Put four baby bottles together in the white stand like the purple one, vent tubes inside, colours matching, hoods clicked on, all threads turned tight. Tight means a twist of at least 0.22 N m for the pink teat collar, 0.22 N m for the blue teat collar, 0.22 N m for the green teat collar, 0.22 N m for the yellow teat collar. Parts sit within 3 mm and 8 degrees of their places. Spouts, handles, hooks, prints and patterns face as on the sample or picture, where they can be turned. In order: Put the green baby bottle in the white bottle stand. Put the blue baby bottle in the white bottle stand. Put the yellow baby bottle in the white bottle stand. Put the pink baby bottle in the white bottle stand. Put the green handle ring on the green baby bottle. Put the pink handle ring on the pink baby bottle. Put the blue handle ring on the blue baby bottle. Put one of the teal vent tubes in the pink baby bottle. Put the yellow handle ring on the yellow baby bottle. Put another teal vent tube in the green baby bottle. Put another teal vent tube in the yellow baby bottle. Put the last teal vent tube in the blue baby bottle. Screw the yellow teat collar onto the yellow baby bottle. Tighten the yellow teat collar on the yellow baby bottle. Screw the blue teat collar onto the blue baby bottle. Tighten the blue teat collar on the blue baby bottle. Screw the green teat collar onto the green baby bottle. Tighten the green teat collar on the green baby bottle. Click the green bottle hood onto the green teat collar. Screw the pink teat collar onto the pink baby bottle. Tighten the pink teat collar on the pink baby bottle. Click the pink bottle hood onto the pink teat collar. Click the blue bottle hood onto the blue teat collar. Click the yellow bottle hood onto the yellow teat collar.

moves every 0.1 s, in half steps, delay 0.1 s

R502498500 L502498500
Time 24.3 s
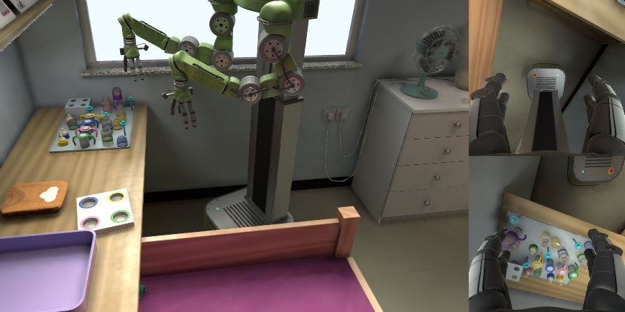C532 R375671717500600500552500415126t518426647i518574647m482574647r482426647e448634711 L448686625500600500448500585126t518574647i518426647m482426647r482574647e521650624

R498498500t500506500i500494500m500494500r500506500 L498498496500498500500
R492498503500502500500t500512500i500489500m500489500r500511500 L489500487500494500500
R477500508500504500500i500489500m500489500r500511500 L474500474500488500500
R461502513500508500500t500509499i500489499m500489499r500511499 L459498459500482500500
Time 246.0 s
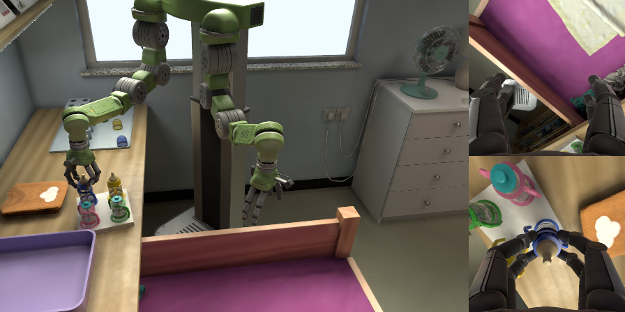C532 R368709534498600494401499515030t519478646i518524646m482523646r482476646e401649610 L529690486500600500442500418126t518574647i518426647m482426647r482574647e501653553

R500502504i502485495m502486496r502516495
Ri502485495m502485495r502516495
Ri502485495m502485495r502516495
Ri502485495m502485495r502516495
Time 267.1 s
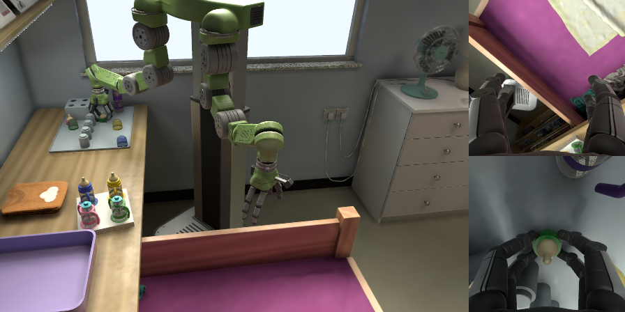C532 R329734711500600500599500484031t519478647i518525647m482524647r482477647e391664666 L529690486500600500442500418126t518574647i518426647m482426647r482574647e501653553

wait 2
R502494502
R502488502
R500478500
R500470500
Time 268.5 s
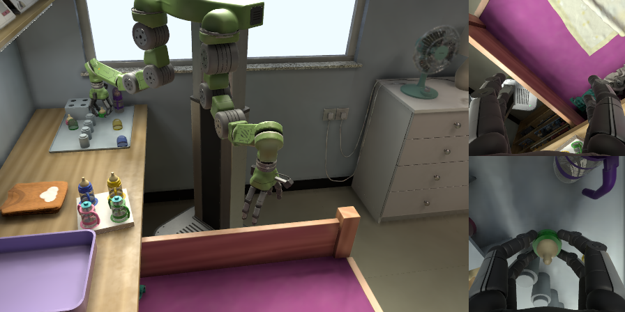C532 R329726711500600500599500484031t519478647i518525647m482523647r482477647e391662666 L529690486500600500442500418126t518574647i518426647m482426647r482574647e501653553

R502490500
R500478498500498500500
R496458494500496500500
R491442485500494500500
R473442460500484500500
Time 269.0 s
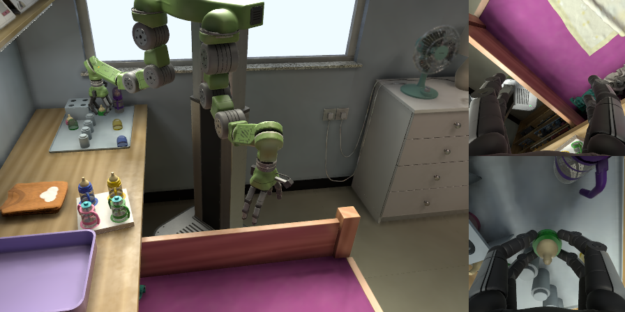C532 R328721710500600500599500486031t519478647i518525647m482523647r482477647e391660666 L529690486500600500442500418126t518574647i518426647m482426647r482574647e501653553

R457452435498472500500i500484495m500486496r500513496
R444464418498466500500t499512496r500514495
R441476409500462500500t499510497i500486496m500488497r500511497
R443482403500462500500i500485495m500487496r500512496
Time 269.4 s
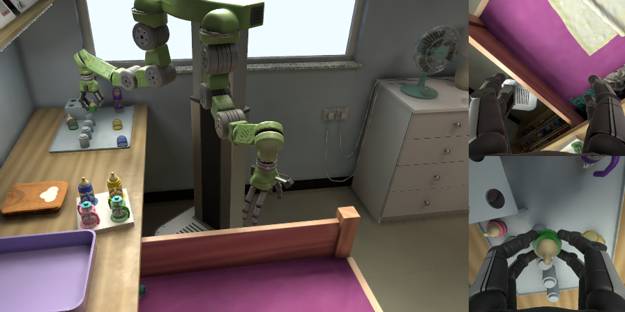C532 R320711698500600500600500503031t519478647i518524647m482523647r482477646e388656662 L529690486500600500442500418126t518574647i518426647m482426647r482574647e501653553

R447482402498462500500t500511496i500483495m500485495r500514496
R454480398498462500500t500513496i500482494m500483495r500515495
R460480397498462502500i500481494m500483495r500516495
R468482395498462502500
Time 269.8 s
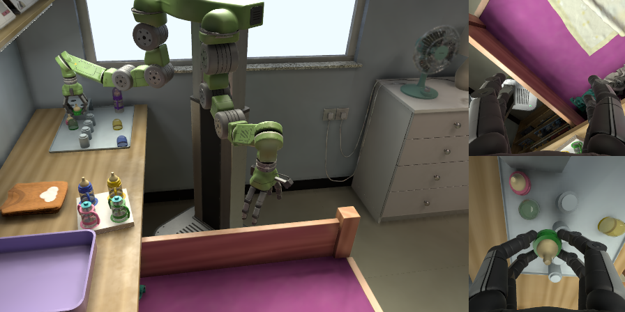C532 R309707676501600500595499532030t519478647i518524647m482523646r482477646e382653656 L529690486500600500442500418126t518574647i518426647m482426647r482574647e501653553

R474482394498462500500
R484480390500462500500t500509497i500486496m500488496r500511497
R490480389498462502500t499511497i500485495m500487496r500513496
R500482390498462502500t499509497i500486496m500488496r500511497
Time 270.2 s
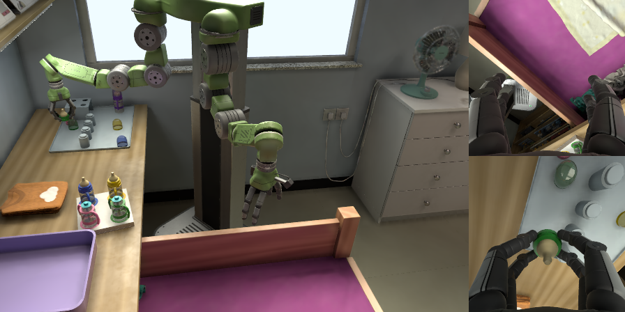C532 R303703653501600501582499557030t519478647i518524647m482523646r482477646e379651649 L529690486500600500442500418126t518574647i518426647m482426647r482574647e501653553

R506480390498462500500t499511497i500485495m500487496r500513496e501482464 Le500502500
R514480391498462500500r500512496
R518480391498460500500t500512496i500484495m500485495r500514496
R526482392498462500500
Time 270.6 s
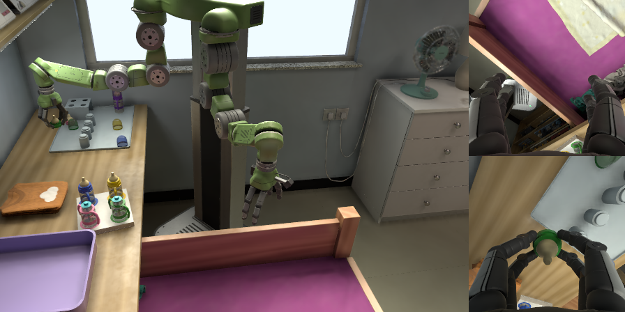C532 R304699629500600500563500578031t518478647i518524647m482523646r482477646e379648641 L529690486500600500442500418126t518574647i518426647m482426647r482574647e501653553

R530480392498462500500t500513496i500482494m500484495r500516495
R536482394498462500500m500483495
R540482397498462500500
R546480401498462500500t499512496i500483495m500485495r500515495
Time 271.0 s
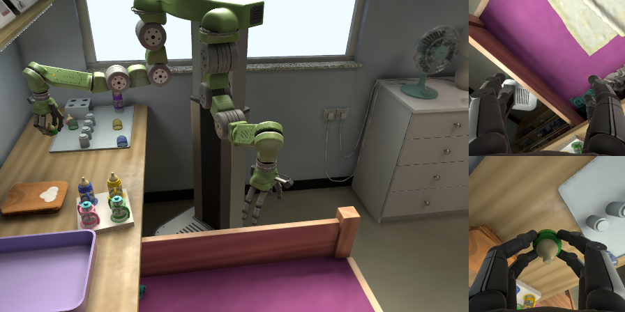C532 R311696605500600500538500593030t519478647i518524647m482523646r482477646e381646633 L529690486500600500442500418126t518574647i518426647m482426647r482574647e501653553

R553480404500462500500t499513496i501481494m500483495r501516495
R559482406500462500500t499511496i501484495m501486496r501514496
R563482409498462500500t500509497i501487496m501488497r501511497
R567482411498462498500t500511496i501485495m501487495r501513496
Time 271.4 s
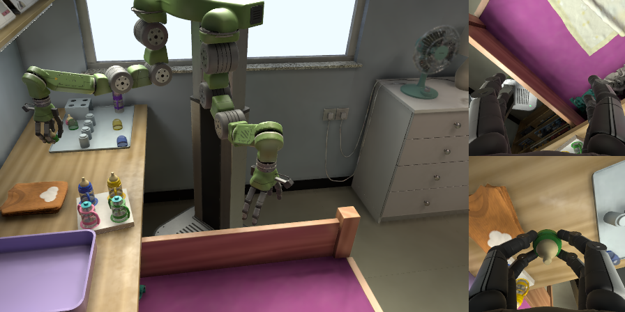C532 R322692584500600501510499599030t518478647i518524647m482523646r482477646e385644626 L529690486500600500442500418126t518574647i518426647m482426647r482574647e501653553

R571480415498462498500t500512496i501483495m501485495r501515495
R574480419498462500500
R578482422498462500500t499513496i501481494m501483495r501516495
R582482426498462500500t499511496i501484495m501486496r501514496
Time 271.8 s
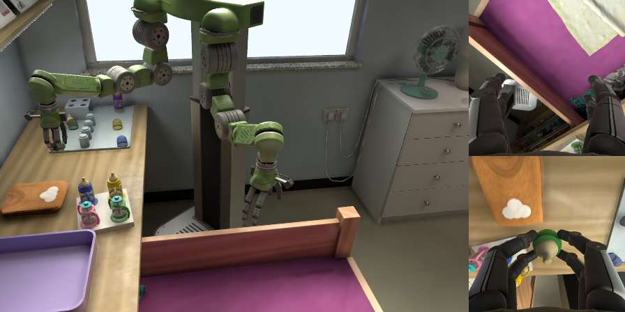C532 R337688565500600500482500598030t519478647i518524647m482523646r482477646e390641619 L529690486500600500442500418126t518574647i518426647m482426647r482574647e501653553

R586480428498462498500t499510497i501487496m501489497r501511497
R587480432500462498500i501485495m501487496r501513496
R587482432500462500500t500512496i501483494m501485495r501515495
R589488435498460500500r501515495
